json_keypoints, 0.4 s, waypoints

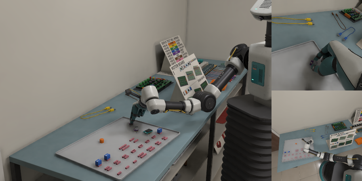R 627 -301 30, 32 -11 -94, -33 -94 0, 2, tips 15 34 125, 16 60 126, 6 43 74, -10 40 66, -21 39 59. Base. Camera 1263 1154 722, -39 -86 -31, -91 41 0
{"arm": {"points": [588.7, -287.7, 142.9, 631.0, -290.7, 30.1, 623.6, -311.8, 30.1], "thumb": [15.2, 34.0, 124.7], "index": [15.9, 59.5, 126.1], "middle": [6.4, 43.2, 73.9], "ring": [-9.6, 40.0, 66.0], "little": [-21.5, 39.5, 59.3]}, "base": [0.0, 0.0, 0.000]}

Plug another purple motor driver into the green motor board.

{"arm": {"points": [589.1, -287.1, 142.9, 631.0, -291.7, 30.1, 624.2, -310.6, 30.1], "thumb": [16.2, 47.9, 119.2], "index": [17.7, 45.3, 120.5], "middle": [6.4, 43.2, 70.9], "ring": [-9.6, 39.9, 63.0], "little": [-20.5, 39.5, 56.3]}, "base": [0.7, 0.5, 0.000]}
